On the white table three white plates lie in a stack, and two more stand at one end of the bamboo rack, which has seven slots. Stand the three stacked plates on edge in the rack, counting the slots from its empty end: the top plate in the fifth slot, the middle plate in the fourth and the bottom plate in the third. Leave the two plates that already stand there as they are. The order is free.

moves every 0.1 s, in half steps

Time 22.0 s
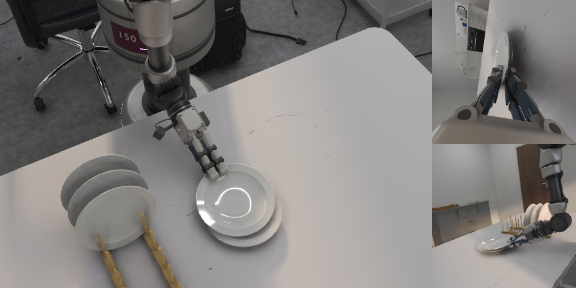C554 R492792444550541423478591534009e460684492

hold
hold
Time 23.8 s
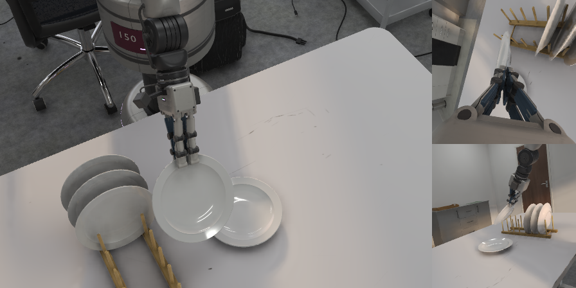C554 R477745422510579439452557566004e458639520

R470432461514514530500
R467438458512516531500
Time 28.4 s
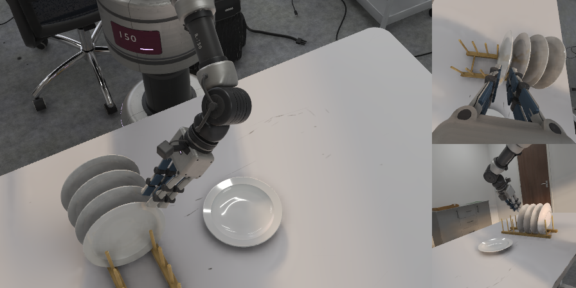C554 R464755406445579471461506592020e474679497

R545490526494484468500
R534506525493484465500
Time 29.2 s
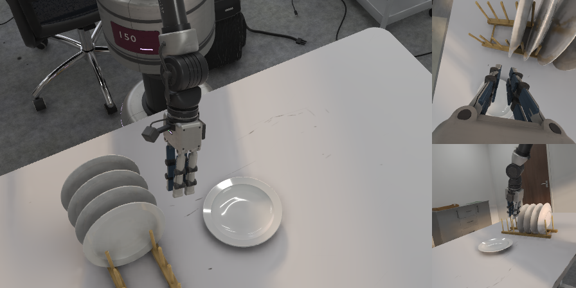C554 R474763416493588453452538579020e464653507

R513540536483484466500
R514542539482486468500
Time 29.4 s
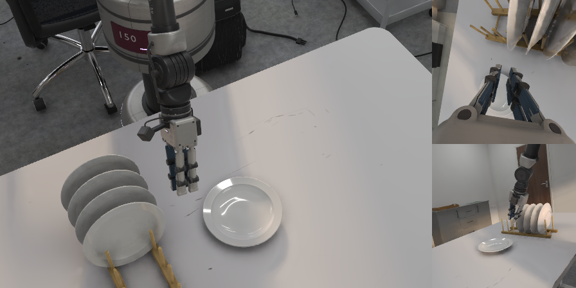C554 R475768421509584446453551572020e461652508

R515544544478488470500
R517546548477488472500
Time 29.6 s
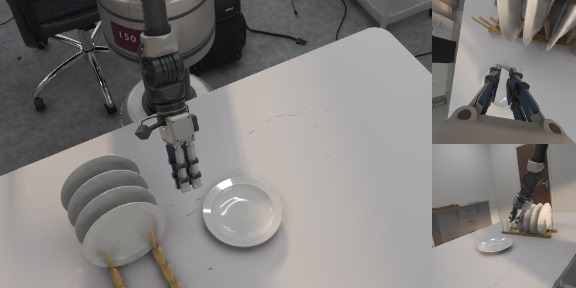C554 R477772425519578440456561566020e459652507

R519544549475490473500
R521542550475490473500
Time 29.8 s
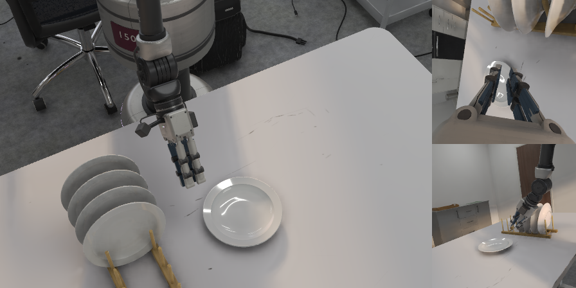C554 R479777430528570434460571558020e457655505

R521540553474490474500
R523538554472490473500
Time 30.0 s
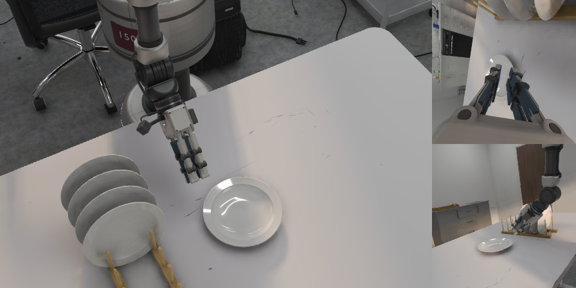C554 R481781436537560429465580550020e456660501

R526538553472492473500
R526538549474492474500
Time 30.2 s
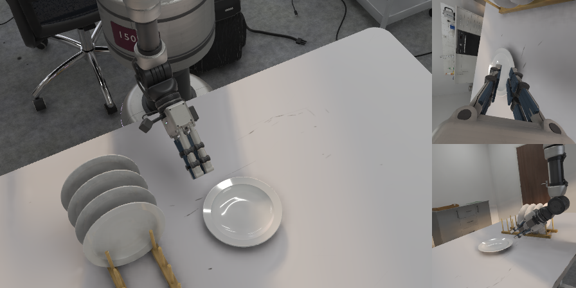C554 R484784441543549425472587541020e455668497

R528534543477494476500
R524530534479494480500
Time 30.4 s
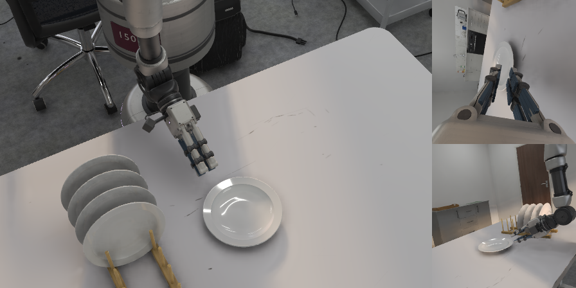C554 R486788446548540422478592533020e455678493

R520522524485496486500
R514518516489498491500
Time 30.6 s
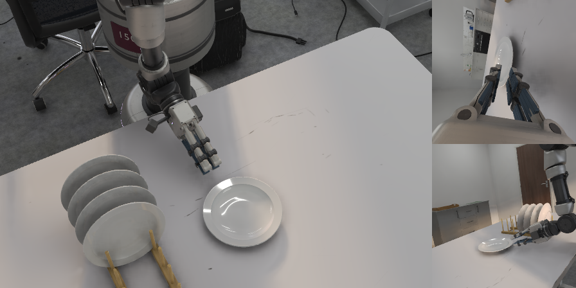C554 R488790448551533421482594528020e456686491

R507508507494498494500
R504506505
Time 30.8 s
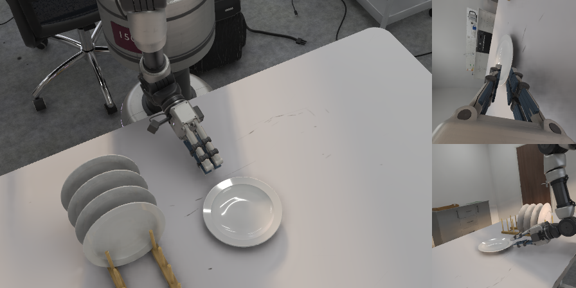C554 R489791449552531420483595526020e457689490

hold
hold
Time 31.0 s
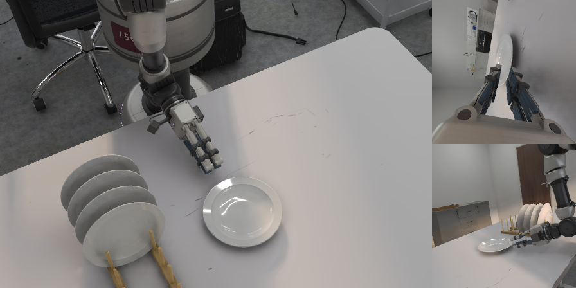C554 R489791449552531420483595526020e457689490

hold
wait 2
R508520486
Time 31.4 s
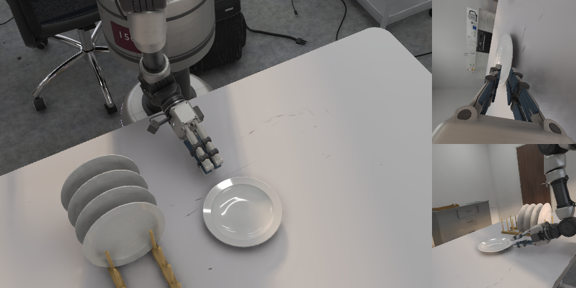C554 R489791449552531420483595526020e457689490

R517540473
R524538465
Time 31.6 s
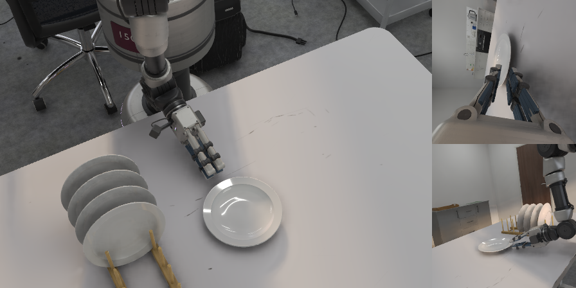C554 R490793447552531420483595526020e458693489

R524520465
R523506467
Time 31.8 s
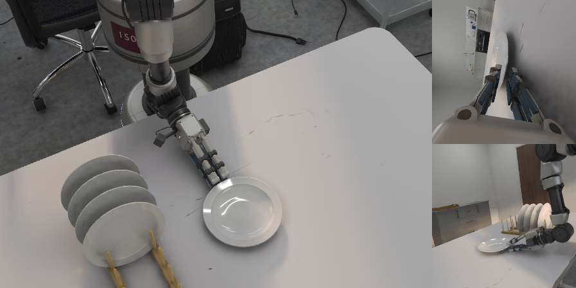C554 R493797442552531420483595526020e460695489

R521502470
R513500482
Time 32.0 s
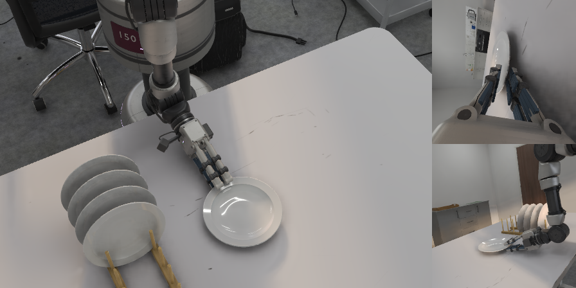C554 R495798439552531421483595526020e462696490

hold
hold
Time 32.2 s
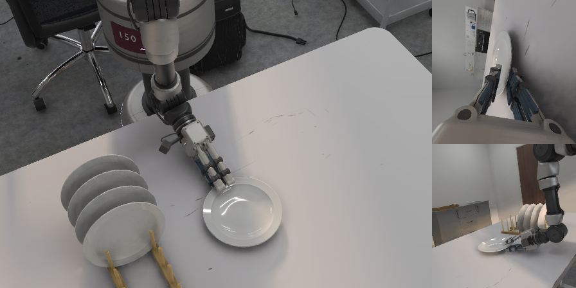C554 R496797438552531420483595526020e462695490

R500500500500500500480
hold
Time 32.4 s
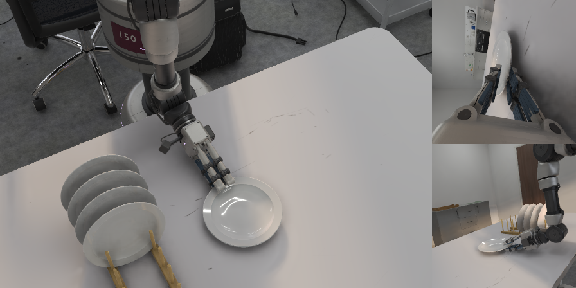C554 R496797438552531420483595526019e462695490

hold
hold
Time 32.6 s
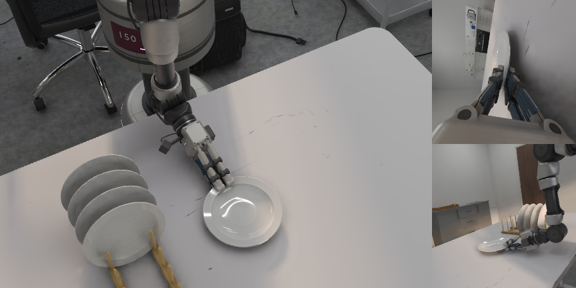C554 R496798438552531420483595526006e462695490

hold
hold
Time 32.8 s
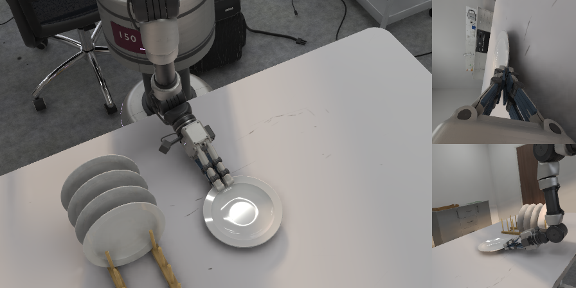C554 R496797438552531420483595526004e462695490

hold
hold
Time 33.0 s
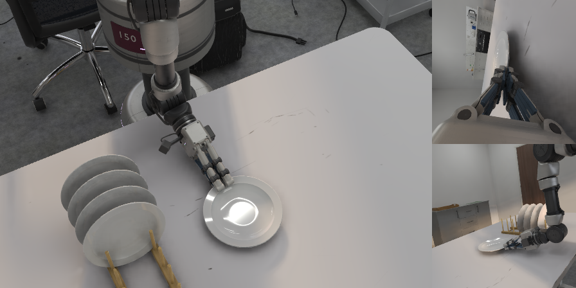C554 R496797438552531420484595526004e462696490

R497496501
R494470501
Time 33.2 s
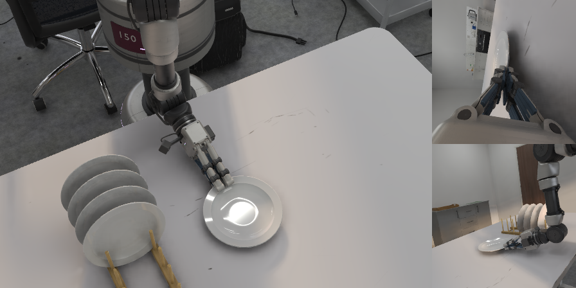C554 R496797438552531420484595526004e462696490

R492438498502502504500
R484412481508504510500
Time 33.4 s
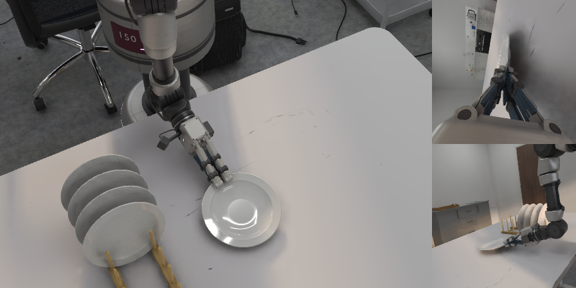C554 R495792438551533421482595527004e462689491

R476402462516506517500
R469400451519506519500
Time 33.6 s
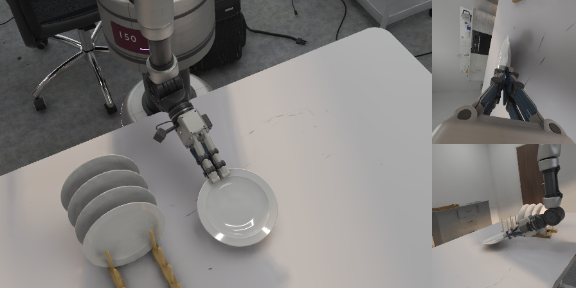C554 R493782435548541422477591534004e460675495

R467400447520508521500
R466404449519510523500
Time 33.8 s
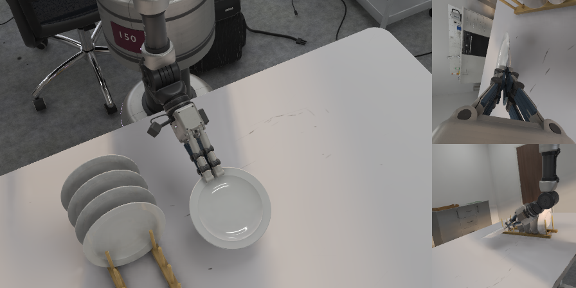C554 R489772430542551425471586542004e459661501

R466406449519512523500
R465408450518512525500
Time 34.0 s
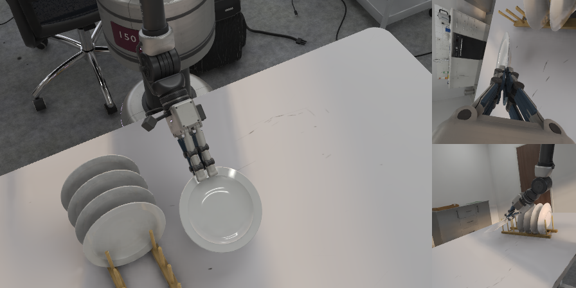C554 R485763424534560428466580550004e458651508

R466412453518512525500
R463414456517516527500
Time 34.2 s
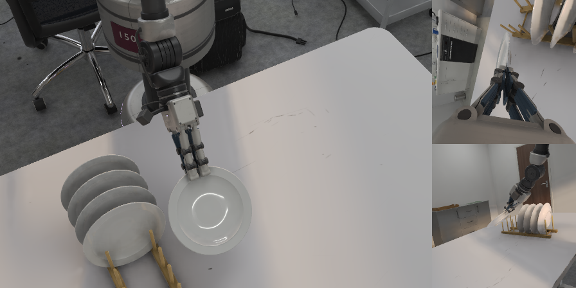C554 R482754419525568431461572557004e458645513

R464420459515516528500
R465426462514516530500
